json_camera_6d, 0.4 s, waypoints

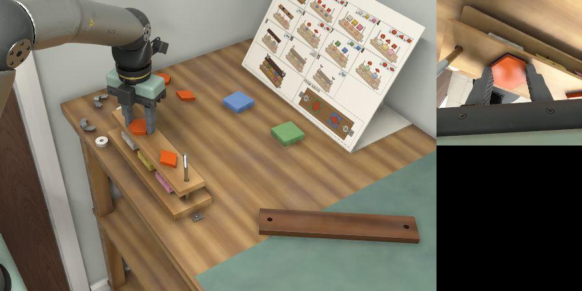R -163 -45 1221, 0 76 65, 89 30 -35, 42. Camera 1662, 0 -76 -65
{"arm": {"position": [-0.163, -0.045, 1.221], "rotation": [0.458, -0.574, 0.679, 0.889, 0.296, -0.350], "gripper": 0.042}}

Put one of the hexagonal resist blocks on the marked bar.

{"arm": {"position": [-0.162, -0.045, 1.221], "rotation": [0.458, -0.574, 0.679, 0.889, 0.295, -0.350], "gripper": 0.053}}
